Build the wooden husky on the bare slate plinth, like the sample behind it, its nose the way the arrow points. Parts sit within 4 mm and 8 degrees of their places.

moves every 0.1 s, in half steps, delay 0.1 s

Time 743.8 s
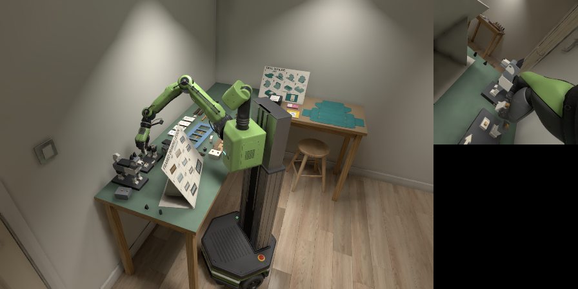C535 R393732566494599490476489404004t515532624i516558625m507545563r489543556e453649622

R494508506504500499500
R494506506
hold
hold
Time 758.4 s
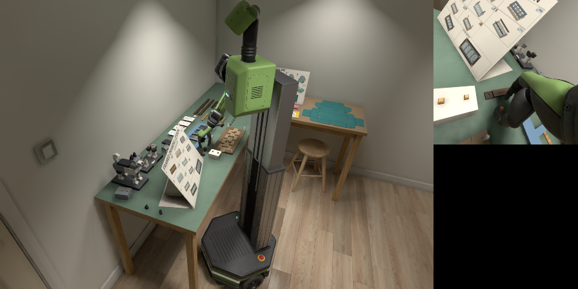C535 R480756618503600494410501457024t515520624i515574626m506543574r490540566e532644645

R501528496508502506500
R499520498
R499512498504502501500
R500506500
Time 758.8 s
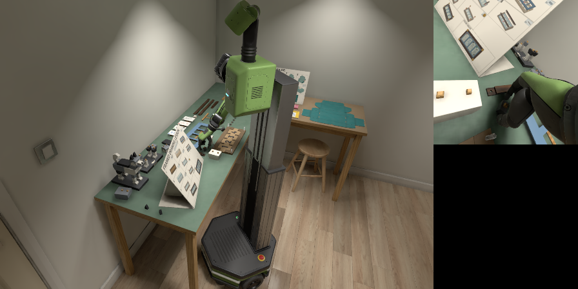C535 R480761618500600499409500458024t515520624i515574626m506543574r490540566e536650640

hold
hold
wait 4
R500498500
hold
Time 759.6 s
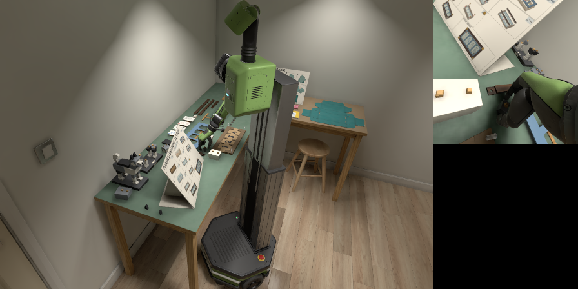C535 R480761618500600499409500459024t515520624i515574626m506543574r490540566e536650640

hold
R500500500
Rt500505500i500495500
Rt500506500i500494500
Ri500494500
Rt500504500i500494500
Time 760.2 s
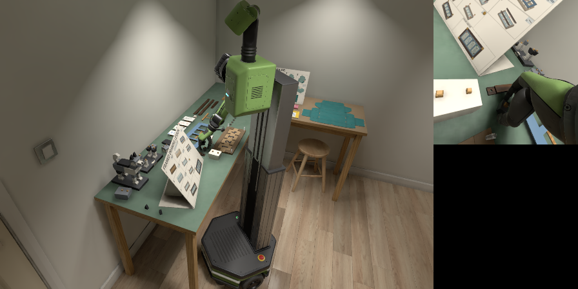C535 R480761618500600499409500459019t515523624i515571626m506543574r490540566e536650640

Rt500504500i500494500
Rt500504500i500494500
Rt500504500i500493500
Rt500501500i500496499
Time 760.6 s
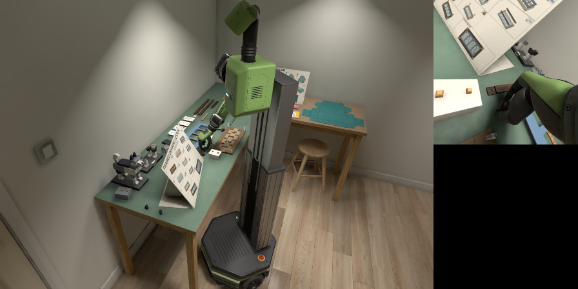C535 R480761618500600499409500459011t515528624i515565626m506543574r490540566e536650640

Rt501506498i501493497m500500498r500500498
R500500500t501509497i502491496m500500497r500500497
Ri501492497m500500497
R500496500500498500500t501510498i501492498m500500497r500500497
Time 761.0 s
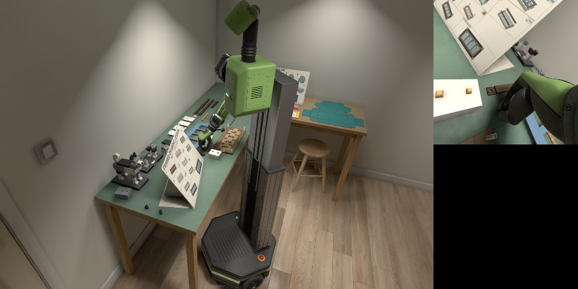C535 R480761618500600499409500459010t515528624i516562625m506544573r490540564e536650640

R500494500m500500497r500500497
R500492500500498500500m500500497
R500490500500498500500i501491498m500500497r500500497
R500486500499496498500
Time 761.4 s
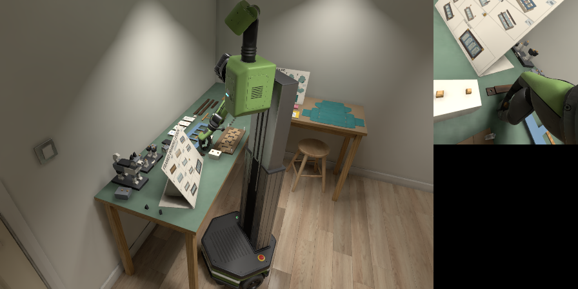C535 R480760618501600499409500458009t515529624i515563625m506544569r490540561e535649641

R500478500499496498500m500500497r500501497
R500466500498492494500
R498458501498488492500
R500470500t500509498m500500497r500501498
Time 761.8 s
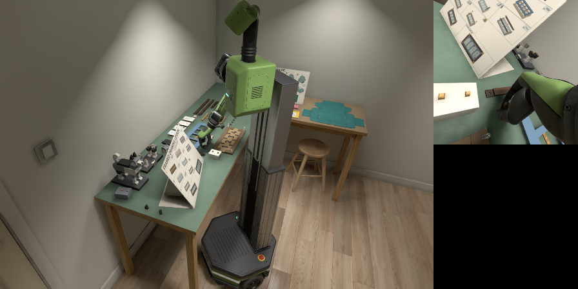C535 R480756618503600498411502454009t515529624i515563626m506544566r490541558e533644645

R499488498
hold
hold
R475490499499498502500
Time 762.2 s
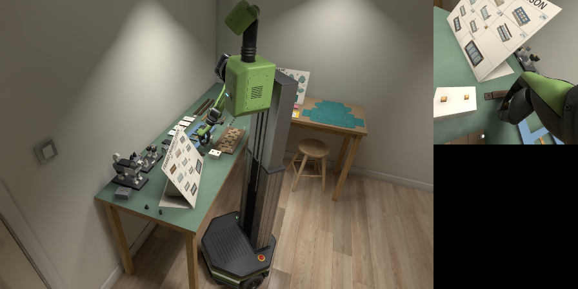C535 R479752618506600498413504451009t515529624i515563626m507544563r490542556e529640648

R446480500496494507500
R417468496492490509500
R403460492490488509500
R400454487490486509500
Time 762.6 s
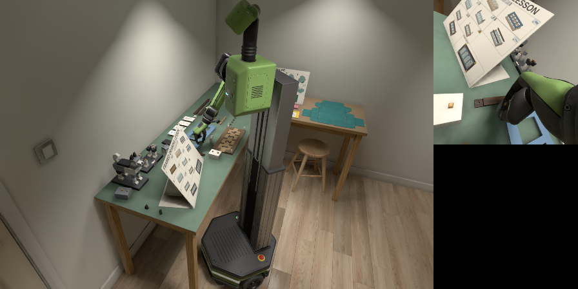C535 R469748617502600495415499447009t515529624i515563626m507544563r490542556e522638650

R402448486493486511500
R403444484492486509500
R406442479492486509500
R409440476492484507500
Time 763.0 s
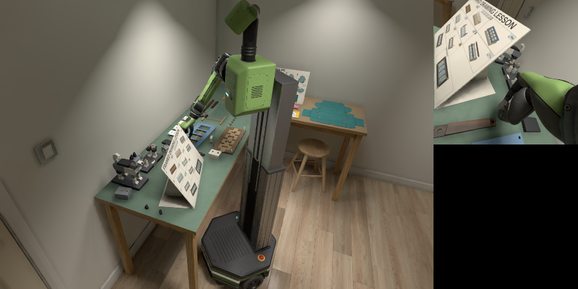C535 R448737614497599489421490439009t515529624i515563626m507544563r490542556e505632653

R410434473492484507500
R433448479495488504500
R469474489
R494494495
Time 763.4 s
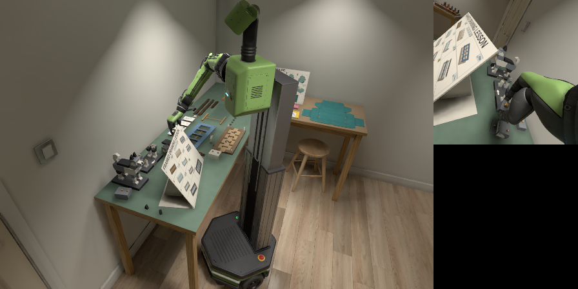C535 R430724609495598483429484431009t515529624i515563626m507544563r490542556e489624652

hold
hold
hold
hold
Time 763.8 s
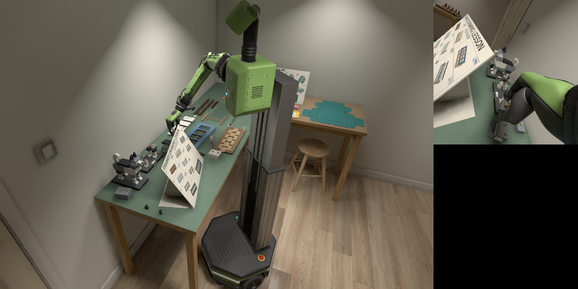C535 R430724608494598483429484432009t515529624i515563626m507544563r490542556e489624652

R500500500
R491490497499498502500
R474476489499494502500
R454458481497490503500
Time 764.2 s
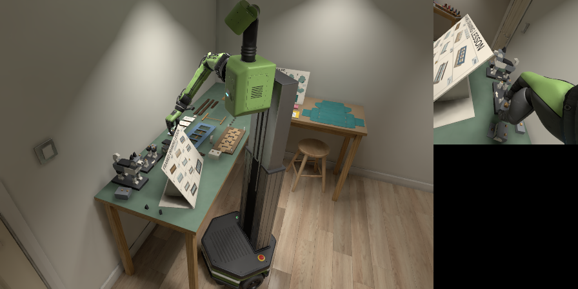C535 R429723608494598482429483431009t515529624i515563626m507544563r490542556e489624652

R439442471496488501500
R433432466496486501500
R436426463496484501500
R441424464499484502500
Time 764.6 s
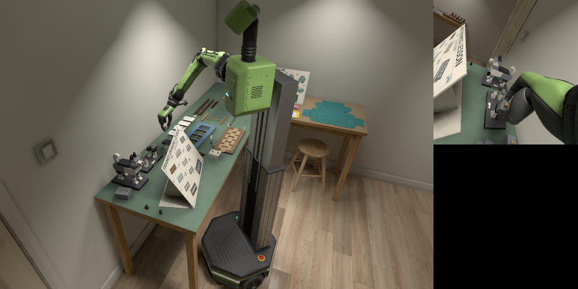C535 R415710602494598479437480425009t515529624i515563626m507544563r490542556e475613649

R444422461499484502500
R448420460500486500500
R451418456502486499500
R455418455502484499500
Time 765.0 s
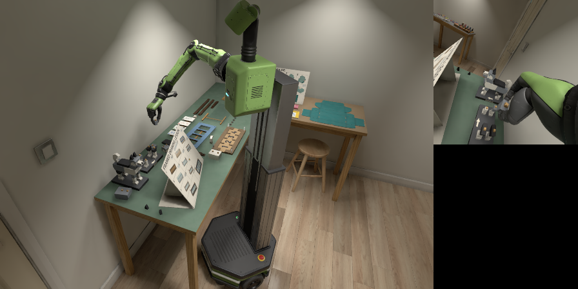C535 R405695594496597478445480419009t515529624i515563626m507544563r490542556e466604645

R461416454501484498500
R467414454503486497500
R470412451506486498500
R474412449508486498500
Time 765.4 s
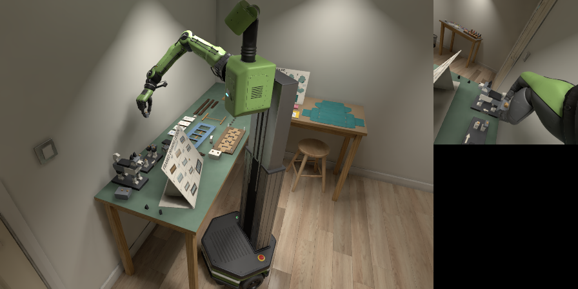C535 R396675583500598481455483412009t515529624i515563626m507544563r490542556e456585635

R478410448510486497500
R484410448510486497500
R490410447511488496500
R496422453511490496500
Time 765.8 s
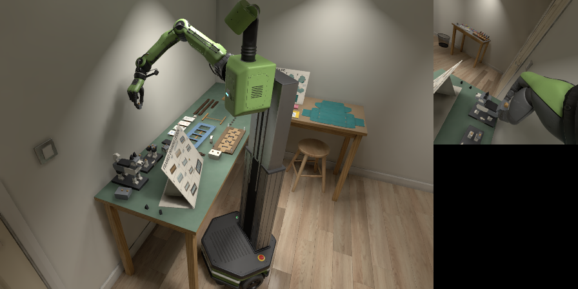C535 R392659574503599487463489408009t515529624i515563626m507544563r490542556e452573626

R500444466508494498500
R502468480504496499500
R502486493
hold
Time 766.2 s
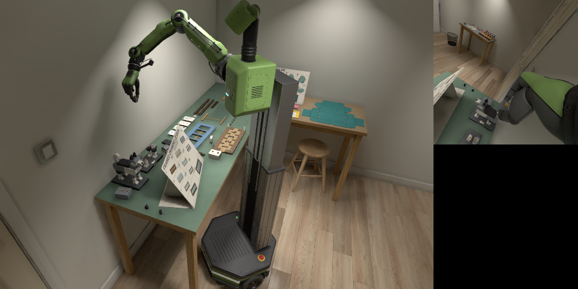C535 R392646566506600494468496405009t515529624i515563626m507544563r490542556e451562617

hold
hold
R500500500
hold
